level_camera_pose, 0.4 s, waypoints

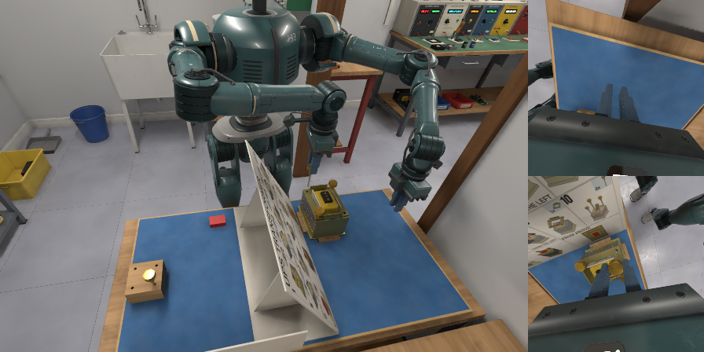R 156 491 602, -3 100 0, -6 0 100, 24. L 414 589 553, 0 100 0, 20 0 -98, 13. Base. Camera 693, 3 66 75, 100 -4 0
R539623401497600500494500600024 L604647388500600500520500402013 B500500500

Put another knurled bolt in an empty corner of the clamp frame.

R539626401497600500494500600012
